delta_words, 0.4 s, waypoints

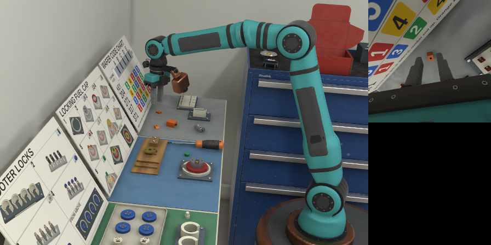R -71 772 1915, 0 100 -1, 62 1 78, 28. Camera 1627, 2 41 91, 100 -5 0

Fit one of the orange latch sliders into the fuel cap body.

R left 1 down 42 tipaway 0
